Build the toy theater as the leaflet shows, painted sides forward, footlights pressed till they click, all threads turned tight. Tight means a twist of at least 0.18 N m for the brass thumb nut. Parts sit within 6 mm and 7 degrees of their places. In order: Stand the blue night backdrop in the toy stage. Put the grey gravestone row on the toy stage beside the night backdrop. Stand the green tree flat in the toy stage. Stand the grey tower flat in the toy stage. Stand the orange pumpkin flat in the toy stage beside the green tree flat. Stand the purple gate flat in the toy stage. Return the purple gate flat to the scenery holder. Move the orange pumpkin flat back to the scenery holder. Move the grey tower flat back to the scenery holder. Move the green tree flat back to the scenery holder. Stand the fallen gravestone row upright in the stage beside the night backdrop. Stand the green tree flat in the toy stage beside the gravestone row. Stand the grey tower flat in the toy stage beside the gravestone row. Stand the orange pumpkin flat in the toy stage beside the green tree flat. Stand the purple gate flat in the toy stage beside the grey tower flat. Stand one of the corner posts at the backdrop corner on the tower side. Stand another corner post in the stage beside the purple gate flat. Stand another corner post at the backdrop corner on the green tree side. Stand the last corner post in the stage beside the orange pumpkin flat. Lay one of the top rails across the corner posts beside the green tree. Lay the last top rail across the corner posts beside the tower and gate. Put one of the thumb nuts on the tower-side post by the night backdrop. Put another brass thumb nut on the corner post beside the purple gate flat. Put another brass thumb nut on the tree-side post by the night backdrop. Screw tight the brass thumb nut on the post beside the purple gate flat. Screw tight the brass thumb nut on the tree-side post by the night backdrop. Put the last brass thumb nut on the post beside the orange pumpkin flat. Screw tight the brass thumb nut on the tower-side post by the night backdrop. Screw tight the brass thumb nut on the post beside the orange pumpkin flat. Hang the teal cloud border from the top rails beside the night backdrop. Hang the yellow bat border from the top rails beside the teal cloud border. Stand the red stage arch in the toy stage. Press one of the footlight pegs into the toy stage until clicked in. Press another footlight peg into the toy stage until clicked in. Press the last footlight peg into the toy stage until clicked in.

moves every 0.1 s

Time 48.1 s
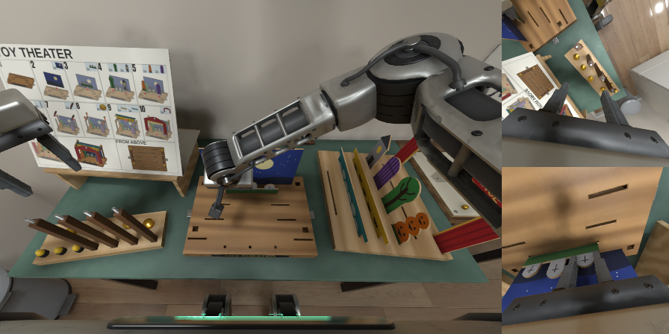C552 R486615321501594534400501501029e548529308 L416564292500600500430500429060e369523240 E500552

R497505497
R496505498
R495505498
R494504499
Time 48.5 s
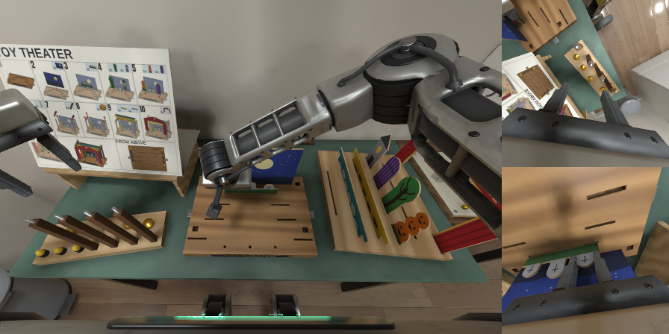C552 R485615321502594534400502501029e547529308 L416563292500600500430500429060e369523240 E500552

R495504500
R497503501
R498503502
R500502504
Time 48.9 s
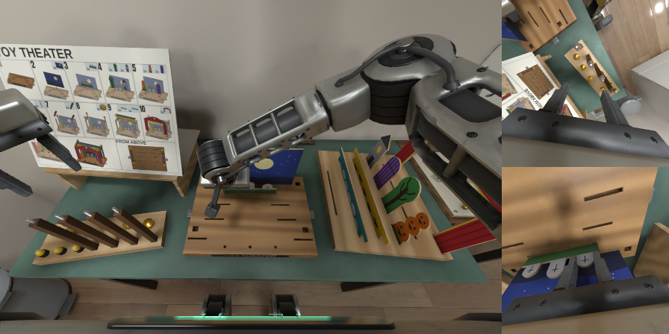C552 R484615321502595533400502500029e546529307 L416563292500600500430500429060e369523240 E500552

hold
R500501505
R501502503
hold
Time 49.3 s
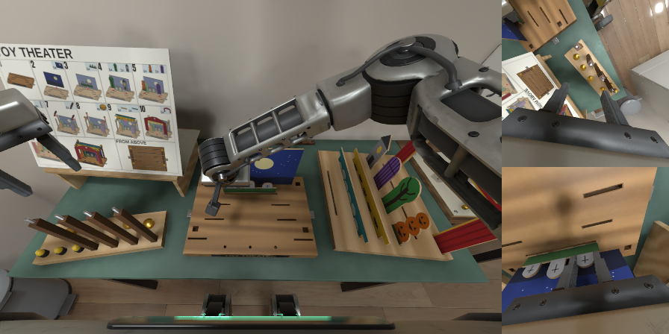C552 R484615322502595532400502500029e547529307 L416563292500600500430500429060e369523240 E500552

R501503501500499499500
R501503501500499499500
R501504501
hold
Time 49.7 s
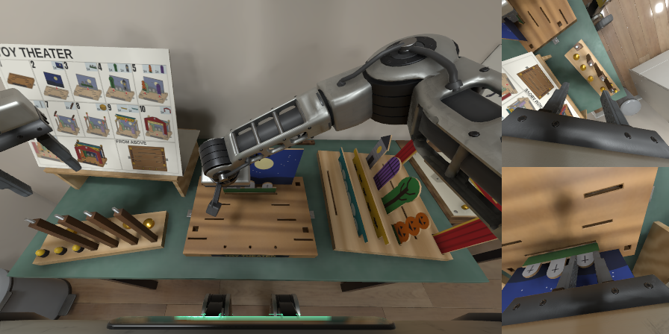C552 R484615322501595533400501499029e547529308 L416563292500600500430500429060e369523240 E500552

R501505501
R502505501500501499500
hold
R502504501
R503504502
R504503502
R505503503
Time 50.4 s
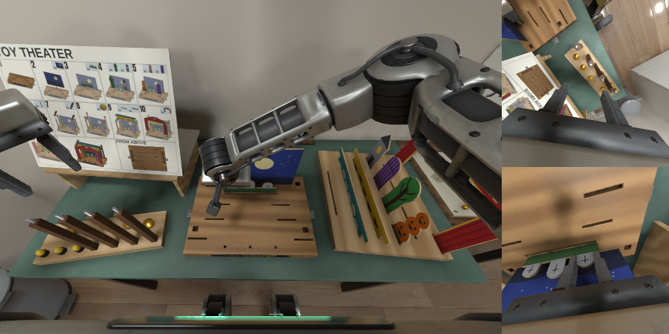C552 R484615322501595532400501500029e548529308 L416564292500600500430500429060e369523240 E500552

R506503503
hold
R505503502
R505503501
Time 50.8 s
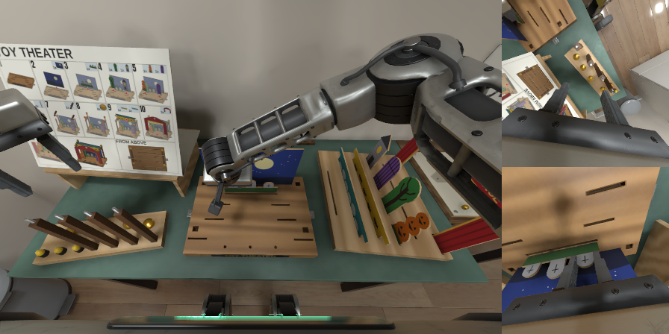C552 R485615322501595533400501500029e549529308 L416564292500600500430500429060e369523240 E500552

R505503501
R505503500
R504504500
R504504499
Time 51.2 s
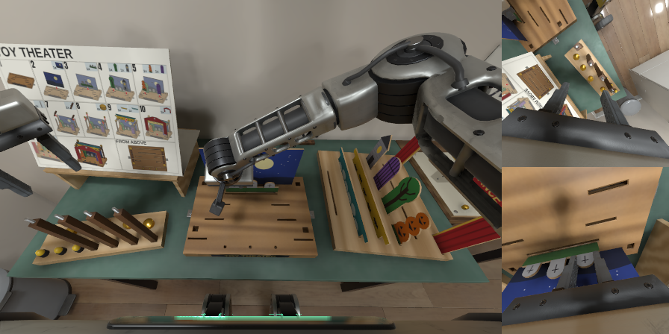C552 R486615323501594533400501500029e549529308 L416563292500600500430500429060e369523240 E500552

R503505498
R503505497
hold
R503506496
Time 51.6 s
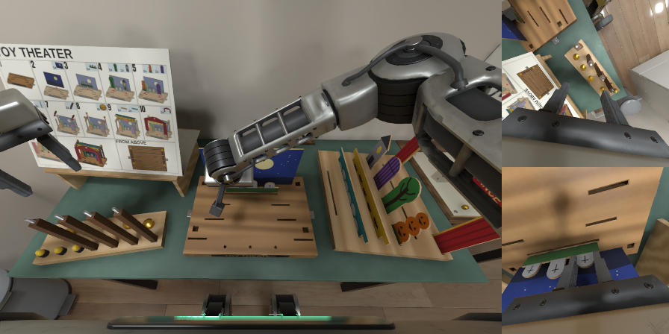C552 R486615322501594534400501500029e549529308 L416564292500600500430500429060e369523240 E500552

R503506494
R502507494
R502506495
hold
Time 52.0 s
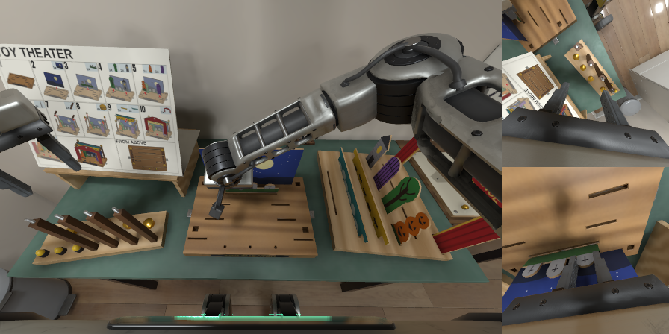C552 R486615321501594534400501500029e549529308 L416564292500600500430500429060e369523240 E500552

R501506497
R500505497
R499505498
R498505498
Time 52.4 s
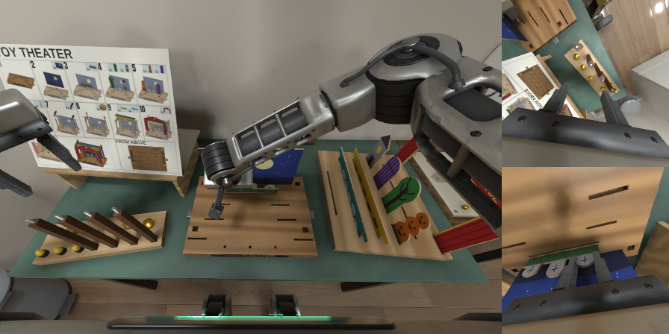C552 R486615321502594534400502501029e548529308 L416563292500600500430500429060e369523240 E500552

R497505498
R496504499
R495504500
R495504500
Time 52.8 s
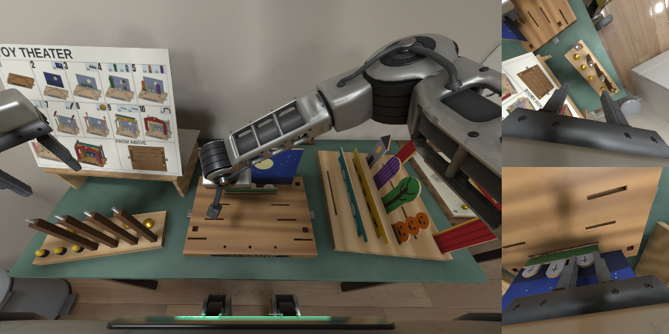C552 R485615321503594533400503501029e547529307 L416563292500600500430500429060e369523240 E500552

R496503500
R498502501
R500502502
R501502503
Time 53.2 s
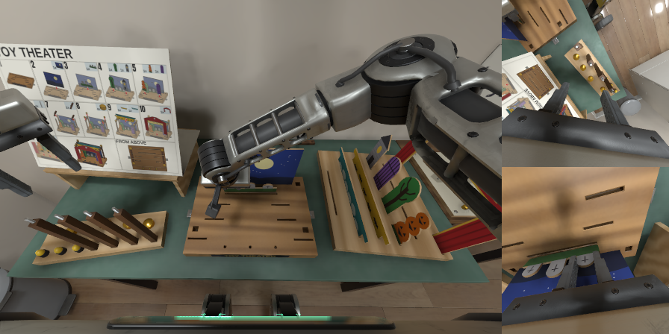C552 R484615321502595533400502500029e547529307 L416563292500600500430500429060e369523240 E500552

R502502503
R502502501
R501503500
hold
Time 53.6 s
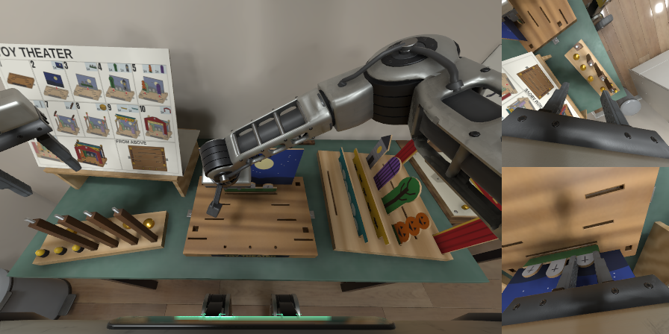C552 R485615322501594533400501500029e548529307 L416563292500600500430500429060e369523240 E500552

R501504501
R501505501
hold
R501504501
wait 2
R502503501
R503503501500502500500
hold
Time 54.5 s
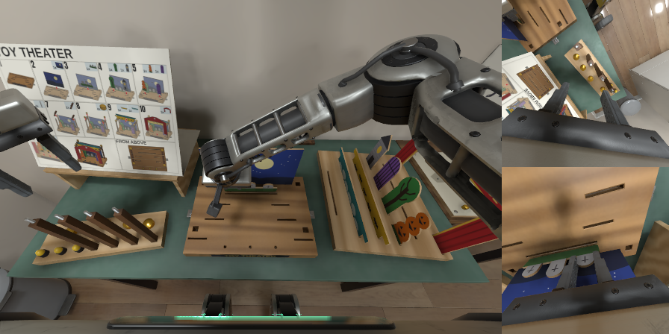C552 R485615322501594533400501501029e548529307 L416564292500600500430500429060e369523240 E500552

R504503501500500499500
R504503501500498498500
R504504500500498498500
R504504500499500499500
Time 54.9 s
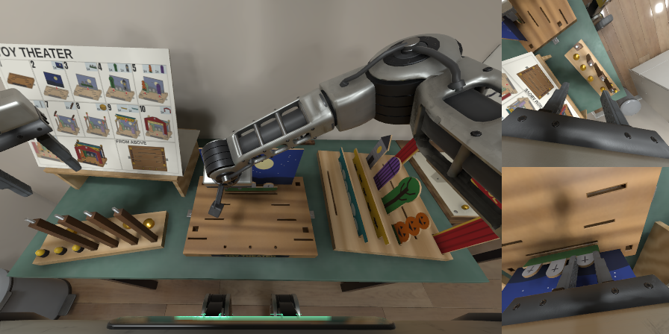C552 R485615322500594534400501499029e548529308 L416563292500600500430500429060e369523240 E500552

R504504500499503499500
R503504499
R503504499
R503504499499499498500
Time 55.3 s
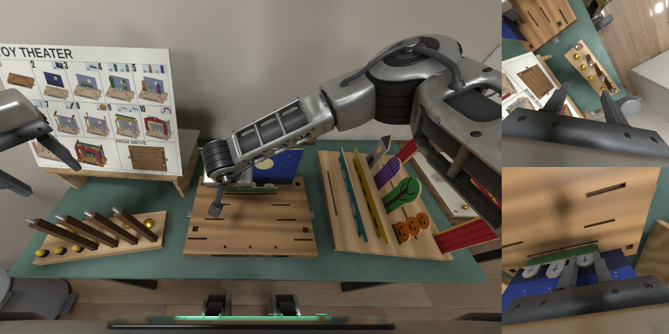C552 R485615322501594533400501501029e548529308 L416564292500600500430500429060e369523240 E500552

R503505499499497498500
R502505499499499498500
R502504498499502499500
R502505498499504499500
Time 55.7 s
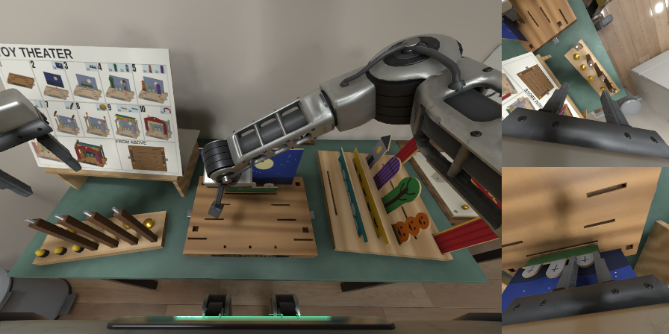C552 R485615322501594534400501500029e548529308 L416564292500600500430500429060e369523240 E500552

R501504499499502499500
R501504500499498498500
R502504500499496498500
R502504500499498498500
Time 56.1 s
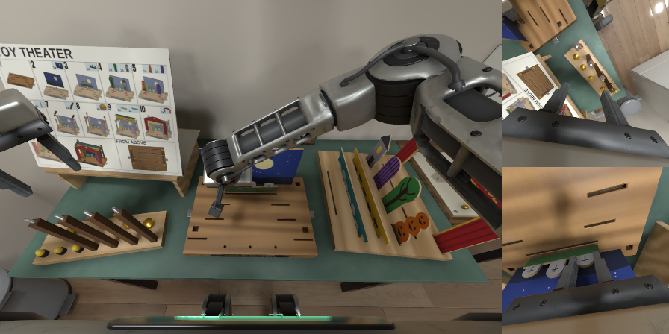C552 R485615322501594534400501498029e548529308 L416564292500600500430500429060e369523240 E500552

R501504500499502499500
R502504499499504500500
R503504499
R502504500499499499500
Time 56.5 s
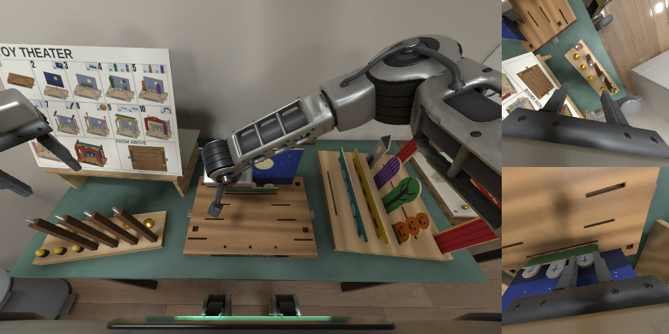C552 R485615322501594533400500501029e549530308 L416564292500600500430500429060e369523240 E500552

R502504500499497498500
R503504499
R503504498499501498500
R502505497499503499500
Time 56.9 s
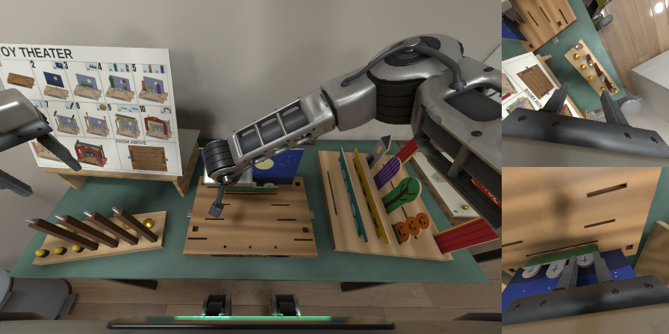C552 R485615322501594533400501500029e549529308 L416564292500600500430500429060e369523240 E500552

R501505498499503499500
R501505498499500499500
R501505498499497498500
R500504499
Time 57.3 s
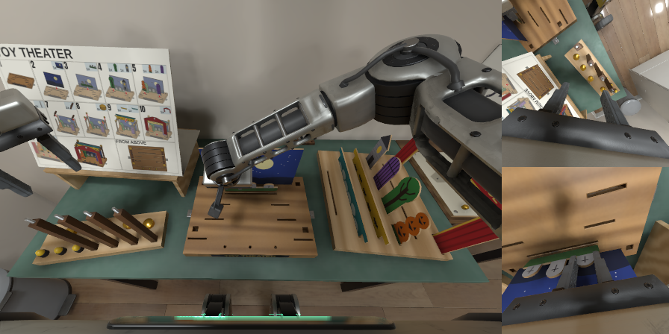C552 R485616322501594534400501500029e548529308 L416563292500600500430500429060e369523240 E500552

hold
R499504499498501499500
R499504500499503500500
R500504500
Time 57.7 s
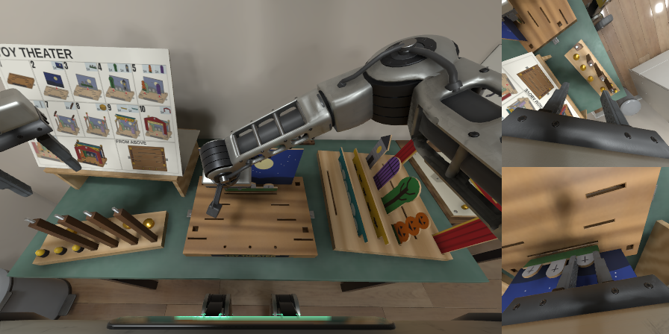C552 R485615322502594533400501502029e547530308 L416563292500600500430500429060e369523240 E500552

R500503501499499500500
R500503502499497499500
R501503502500497499500
R501503501500500499500
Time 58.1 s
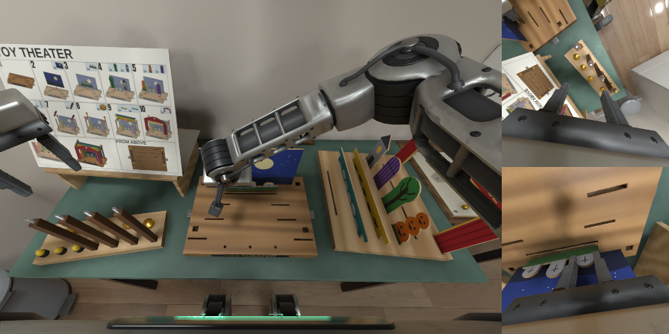C552 R485615322501594533400502498029e548529308 L416563292500600500430500429060e369523240 E500552

R502503501500503500500
R503503501500504500500
R503503501500501500500
R503503500500498498500
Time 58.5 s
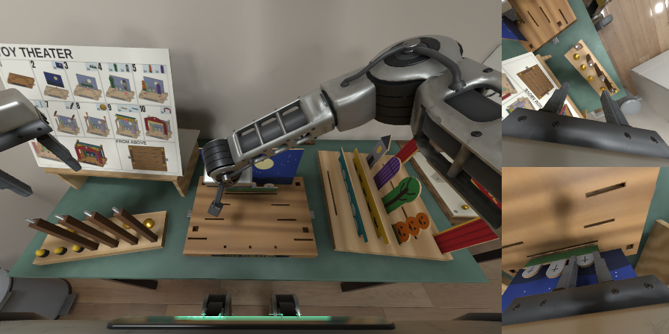C552 R485616322501594533400500501029e549530308 L416563292500600500430500429060e369523240 E500552

R503503500500497497500
R502504501
hold
R502505501499501499500
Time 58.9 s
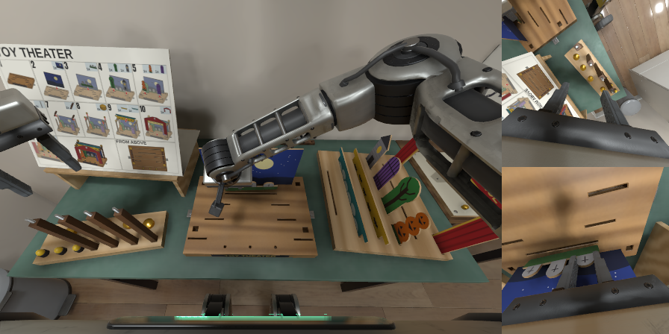C552 R485615322501594533400502498029e548529308 L416563292500600500430500429060e369523240 E500552

hold
R502504501500501499500
hold
hold
R502503501500501499500
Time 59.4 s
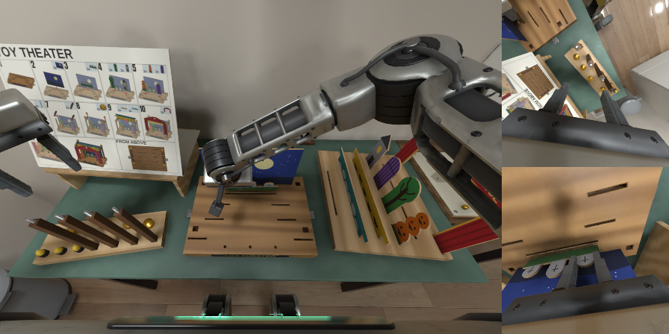C552 R485615322501594533400501499029e549529308 L416564292500600500430500429060e369523240 E500552

R502501500500503500500
R502500500500504500500
R501502499
R500505499500501500500
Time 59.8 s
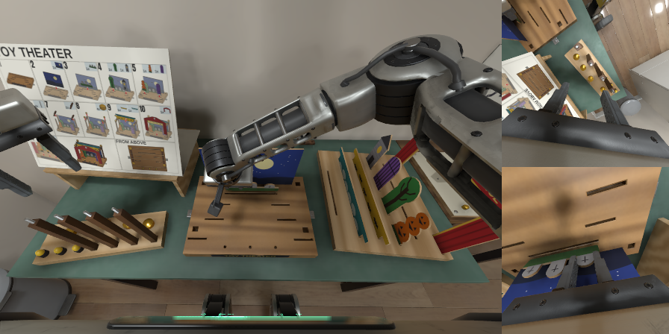C552 R486615322502594533400501503029e548530307 L416563292500600500430500429060e369523239 E500552

R500507499
R500500500
hold
hold
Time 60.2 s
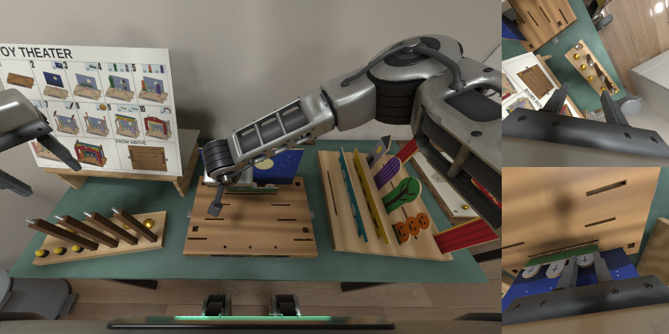C552 R486615322502594533400501503029e549529307 L416564292500600500430500429060e369523239 E500552

hold
hold
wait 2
R500503499
R500505499
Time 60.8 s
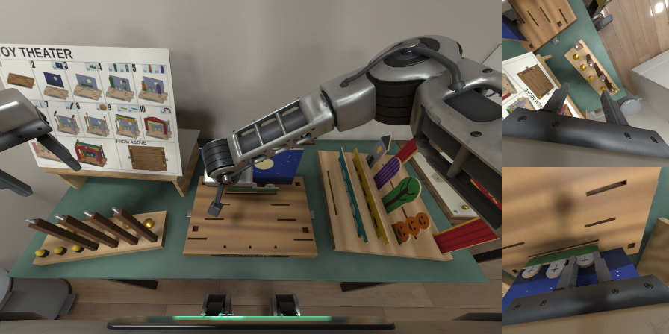C552 R486616322502594533400501503029e549530308 L416563292500600500430500429060e369523240 E500552

R500507499
R500510499
R500512499
R500501500
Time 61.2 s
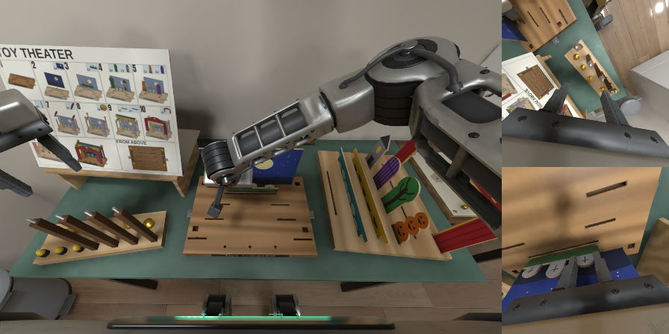C552 R486616322502594534400501503029e548530308 L416564292500600500430500429060e369523240 E500552

R500500501
hold
hold
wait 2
R500501500
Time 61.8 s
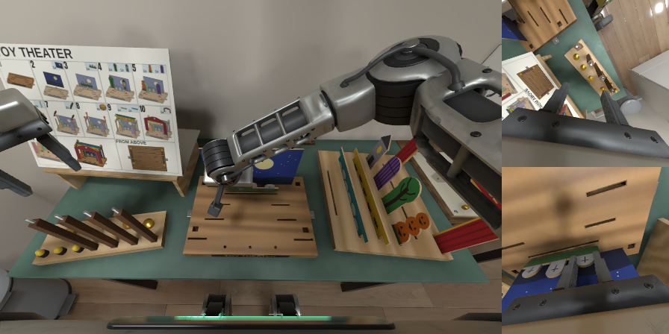C552 R486616322502594533400501503029e549530308 L416563292500600500430500429060e369523240 E500552

R500502500 L500500500
R500503501
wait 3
R500504501
hold
R501503500
R500503500
